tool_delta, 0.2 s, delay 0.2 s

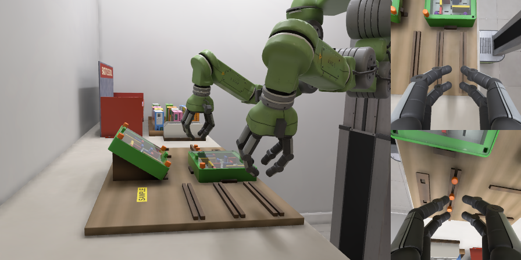R 7 183 1128, -9 97 23, -94 0 -35, 23, tips 18 -19 147, 18 20 146, -18 19 146, -18 -19 146. L 140 168 654, -7 91 42, 99 1 15, 16, tips 18 16 146, 18 -16 146, -18 -16 146, -18 15 147. Base. Camera 277, 0 15 99, 100 -2 0

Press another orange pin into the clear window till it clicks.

R438477526506499520501i500500500m500500500r500501500 L500500500500500500499t500500500i500500500m500500500r500500500 B500500500
